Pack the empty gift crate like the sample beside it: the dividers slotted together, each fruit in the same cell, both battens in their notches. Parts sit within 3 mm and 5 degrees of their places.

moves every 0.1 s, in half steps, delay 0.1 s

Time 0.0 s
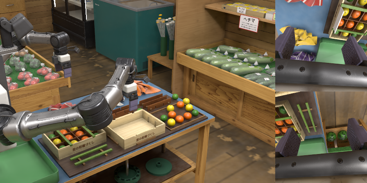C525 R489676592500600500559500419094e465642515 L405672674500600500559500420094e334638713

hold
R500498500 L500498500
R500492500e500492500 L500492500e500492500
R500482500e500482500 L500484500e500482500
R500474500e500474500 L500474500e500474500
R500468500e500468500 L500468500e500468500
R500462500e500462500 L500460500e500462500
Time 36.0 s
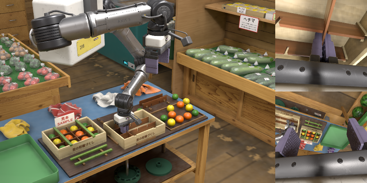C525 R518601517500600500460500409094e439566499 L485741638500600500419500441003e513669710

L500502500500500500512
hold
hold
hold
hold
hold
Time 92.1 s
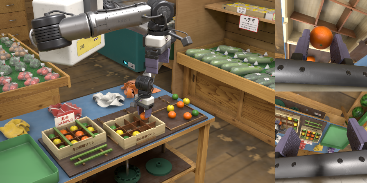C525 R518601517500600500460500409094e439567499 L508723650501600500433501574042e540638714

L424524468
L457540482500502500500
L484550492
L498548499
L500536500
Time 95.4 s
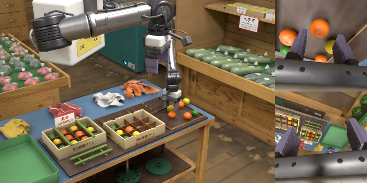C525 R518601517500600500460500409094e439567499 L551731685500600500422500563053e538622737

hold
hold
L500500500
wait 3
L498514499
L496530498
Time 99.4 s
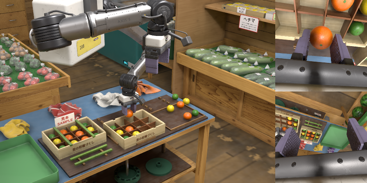C525 R518601517500600500460500409094e439567499 L488724658500600500418500443042e523654728

L480552492e486524479
L496550500
L502538501
L500520500
L500506500
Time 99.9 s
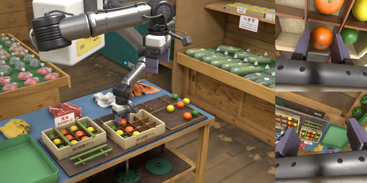C525 R518601517500600500460500409094e439567499 L482735655500600500419500441042e519661722

hold
hold
hold
hold
L500500500500500500506
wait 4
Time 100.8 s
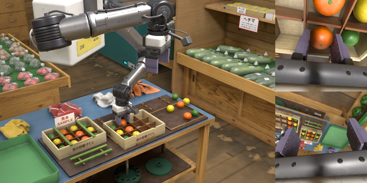C525 R518601517500600500460500409094e439567499 L482736655500600500419500441044e519661722

hold
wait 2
L500482500
L502464501
L513450509
L528444519
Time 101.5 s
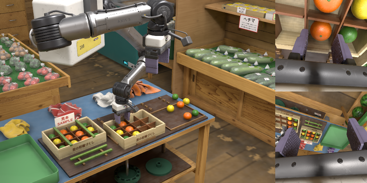C525 R518601517500600500460500409094e439567499 L482733655500600500419500441048e519660723

L556462540e527446548
L582488558e523432564
L598502571e515426571
L603506576e509426570
L603508576
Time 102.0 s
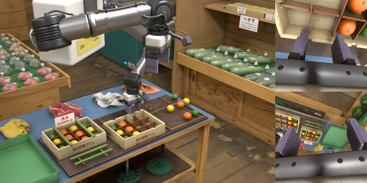C525 R518601517500600500460500409094e439566499 L499725667500600500419500441048e525645737

L603508576
L604506574
L605506575
L605508575
L602512573e501466516
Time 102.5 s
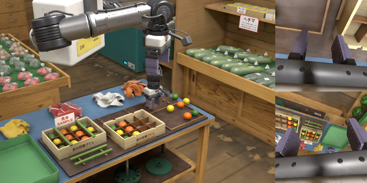C525 R518601517500600500460500409094e439567499 L527726687500600500419500441048e524629751

L590514565e505474507
L573516554
L550514537
L531508523
L515504510
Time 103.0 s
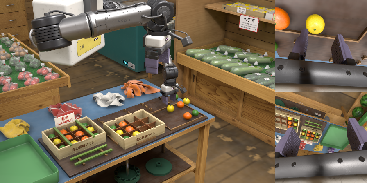C525 R518601517500600500460500409094e439567499 L549730703500600500419500441048e525624753

hold
hold
hold
hold
L500514500
L500530500
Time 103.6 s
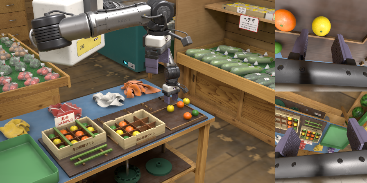C525 R518601517500600500460500409094e439567499 L551731705500600500419500441048e525624753

L499536497
L501536498
L500528500
L500518500
L500508500
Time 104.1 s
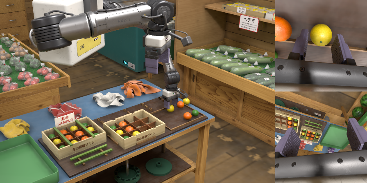C525 R518601517500600500460500409094e439567499 L551739705500600500419500441048e526629749

hold
hold
L500500500500498500489
hold
hold
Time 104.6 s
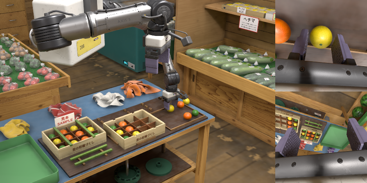C525 R518601517500600500460500409094e439567499 L551740704500600500420500441048e526630749

hold
hold
hold
hold
hold
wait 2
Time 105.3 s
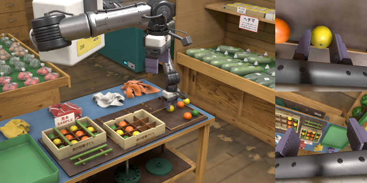C525 R518601517500600500460500409094e439567499 L551740705500600500420500441038e526630749

L500482500
L498462499
L493436496
L480422487
L452436466
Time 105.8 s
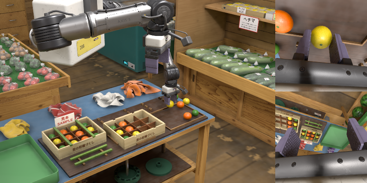C525 R518601517500600500460500409094e439567499 L549730704500600500420500441038e525625753

L422464442e501494503
L401486426
L394496422
L391500423
L392500421
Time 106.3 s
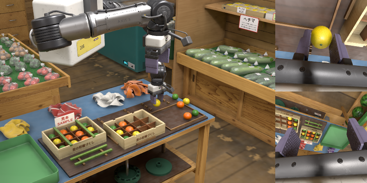C525 R518601517500600500460500409094e439567499 L526723687501600500420500441038e524626753

L392500421
L393502424e507566438
L404510432
L425520445
L454538467
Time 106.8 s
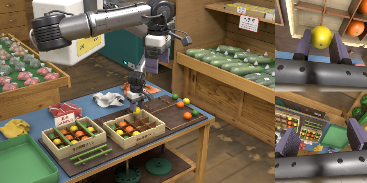C525 R518601517500600500460500409094e439566499 L499724667501600500420500441038e525643739

L480552487
L496550498
L500540500
L502522501
hold
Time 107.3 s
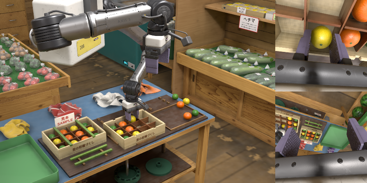C525 R518601517500600500460500409094e439567499 L494736664500600500420500440038e522652732

hold
hold
hold
L500500500500500500506
hold
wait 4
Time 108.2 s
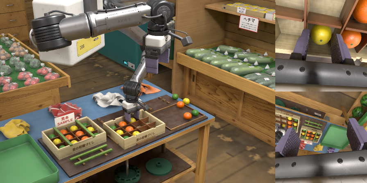C525 R518601517500600500460500409094e439567499 L494736664500600500420500441044e522653732

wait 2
L500482500
L502462501
L515446510e518466518
L533444524
L560464545
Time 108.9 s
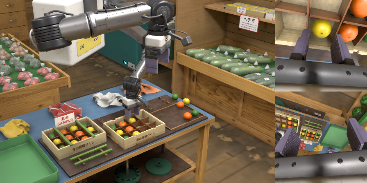C525 R518601517500600500460500409094e439567499 L495729665500600500420500441044e524649734

L584492564502500501508
L601504575
L609506577
L608508579e498440542
L607508580
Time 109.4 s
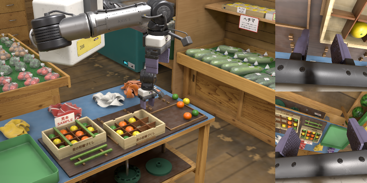C525 R518601517500600500460500409094e439567499 L518725682500600501420500441048e525633748

L608506579
L606508578
L606510578500502500500
L607510576
L595514569
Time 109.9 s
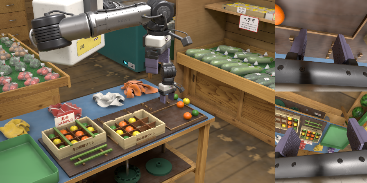C525 R518601517500600500460500409094e439566499 L547728703500600500419500441052e524623755

L579516557
L554516539e512504486
L535510525
L517504511
hold
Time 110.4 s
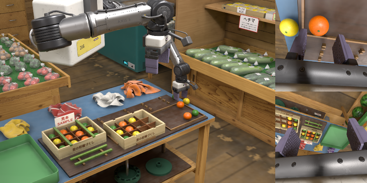C525 R518601517500600500460500409094e439567499 L566731717500600500419500441052e526623752

L498502499
hold
hold
hold
L500514500
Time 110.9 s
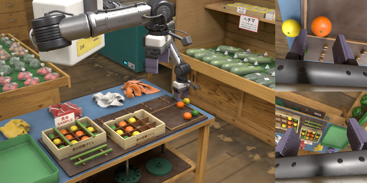C525 R518601517500600500460500409094e439567499 L567731717500600500419500441052e527623752

L500530500
L498536499
L498534499
L500528500
L500520500498500499500
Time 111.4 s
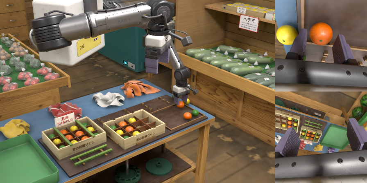C525 R518601517500600500460500409094e439567499 L567739717500600500419500441052e527628748

hold
hold
hold
L500500500500500500488
hold
hold
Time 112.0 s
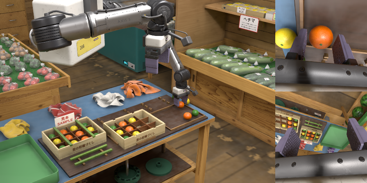C525 R518601517500600500460500409094e439567499 L567741717500600500419500441052e527630747

hold
hold
hold
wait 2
L500484500
L500464500
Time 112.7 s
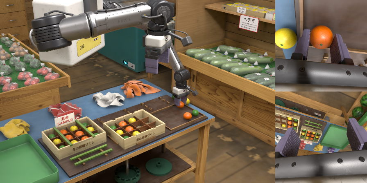C525 R518601517500600500460500409094e439567499 L567741717500600500419500441042e527630747

L497438496
L489422487
L467432465e492458528
L443456441
L422480419
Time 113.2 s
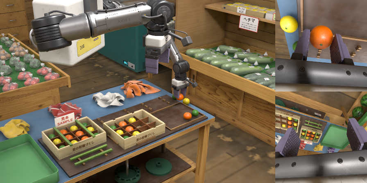C525 R518601517500600500460500409094e439567499 L563725714500600500419500441042e525620755

L414496410
L411502407
L411500407
L411500407e519536458
L410500408e521540450
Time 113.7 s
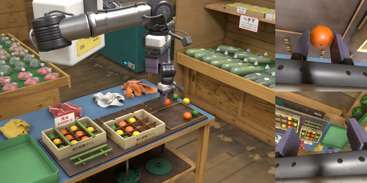C525 R518601517500600500460500409094e439567499 L541723690500600500419500441042e526624751

L413500407
L412500409
L410500408
L414502410e509560421
L427512424e506554424
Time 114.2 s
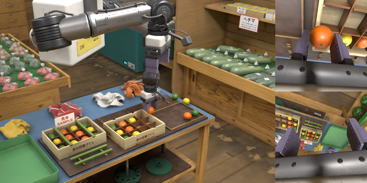C525 R518601517500600500460500409094e439567499 L516723665500600500419500441042e531638736

L443524441
L466540466
L487550486
L498546499
L502536501
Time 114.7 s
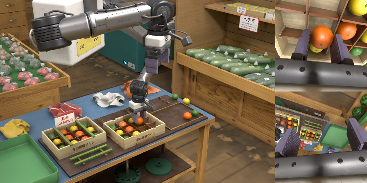C525 R518601517500600500460500409094e439567499 L503731652500600500419500441042e529651721

L500520500
L500506500
hold
hold
hold
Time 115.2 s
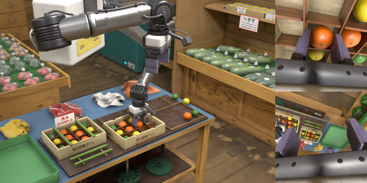C525 R518601517500600500460500409094e439567499 L503736652500600500419500441042e528653721

L500500500500500500506
hold
hold
hold
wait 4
L500482500
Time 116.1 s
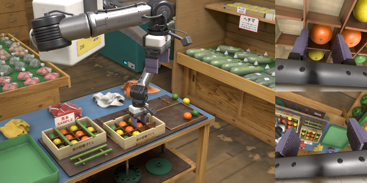C525 R518601517500600500460500409094e439567499 L503736652500600500419500441048e528653721

L504462502
L519446507
L536444517e524456524
L569466531
L599492544502500501505
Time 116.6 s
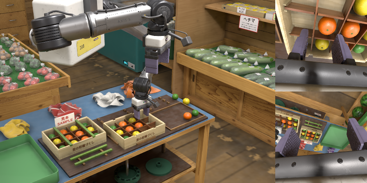C525 R518601517500600500460500409094e439567499 L509725654500600500419500441048e531646725

L615506553
L621510554
L623510555
L624508556
L623510555e510472507
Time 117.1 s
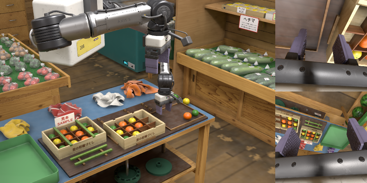C525 R518601517500600500460500409094e439567499 L541727668499600500419500441053e534634734

L621512554e511480497
L608516547e510490489
L590518540
L562514528
L538510518
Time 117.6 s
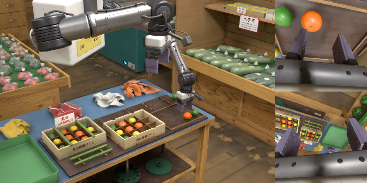C525 R518601517500600500460500409094e439567499 L570730681499600500419500441053e536631733

L518506509
hold
hold
hold
hold
L501514498
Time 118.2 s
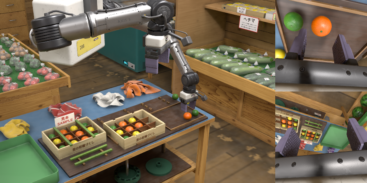C525 R518601517500600500460500409094e439567499 L573731683500600500419500441053e536631732

L501528498
L497536496
L498536499
L500528500
L500518500
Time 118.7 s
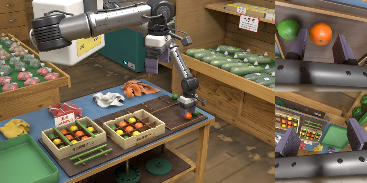C525 R518601517500600500460500409094e439567499 L573739682500600500419500441053e536636728

L500510500
hold
hold
L499498502498498499487
hold
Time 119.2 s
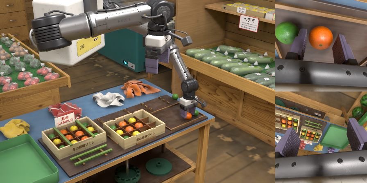C525 R518601517500600500460500409094e439567499 L573741682500600500419500441053e536638727

L500500500500500500500
hold
hold
hold
hold
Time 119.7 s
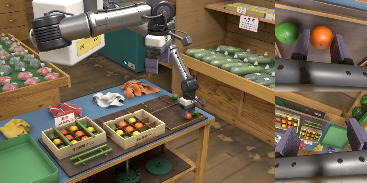C525 R518601517500600500460500409094e439567499 L573741682500600500419500441042e536637727

hold
L500484500
L500464500
L498440499
L488426492e505452534
L462434473
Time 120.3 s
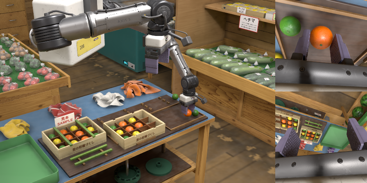C525 R518601517500600500460500409094e439567499 L573733682500600500419500441042e536633731

L436454453
L413478437
L404492430
L399500425
L397502424e507528461
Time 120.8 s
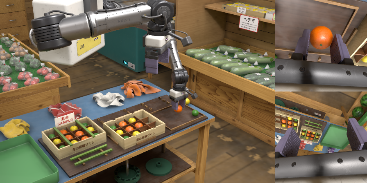C525 R518601517500600500460500409094e439566499 L555723669500600500419500441042e536629734

L399502425
L398500427
L398500427
L404502430
L419512440e496542439
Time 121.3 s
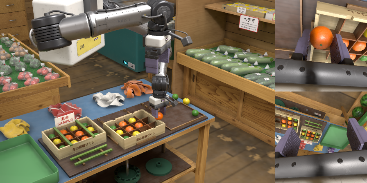C525 R518601517500600500460500409094e439566499 L527723649500600500419500441042e537640722

L435526455
L465540475
L485550490
L498546499
L500536500
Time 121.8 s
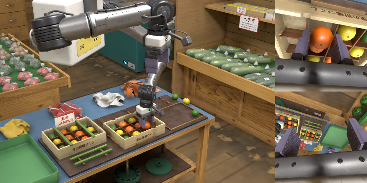C525 R518601517500600500460500409094e439567499 L513731639500600500419500441042e534650710

L502520501
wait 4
L500500500500500500506
hold
hold
hold
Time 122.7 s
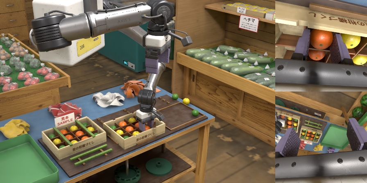C525 R518601517500600500460500409094e439567499 L513736639500600500419500441042e532652709

hold
hold
hold
hold
L500482500
L504462502
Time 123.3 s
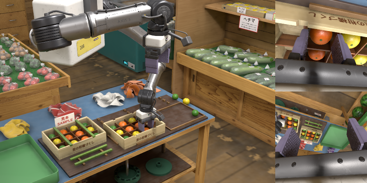C525 R518601517500600500460500409094e439567499 L513736639500600500419500441048e532652709

L517446511e520466517
L533444524
L560464545
L584490564
L599504574
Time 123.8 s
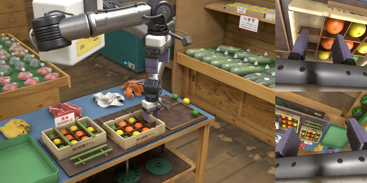C525 R518601517500600500460500409094e439567499 L522724646500600500419500441048e536643716

L607508576e504456554
L609508577e502460544
L608506579e499466538
L608508579e498472530
L608508579e500478522
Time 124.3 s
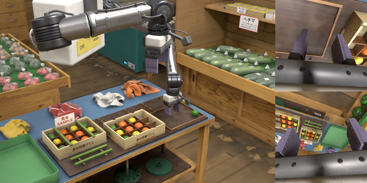C525 R518601517500600500460500409094e439566499 L551726667500600500419500441048e537632730

L607508576
L604510577
L595514569
L578518558
L554516539
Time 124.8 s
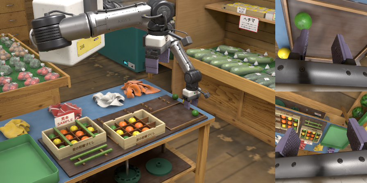C525 R518601517500600500460500409094e439567499 L579729687500600500420499441048e537630733

L533512524
L515506510
hold
hold
hold
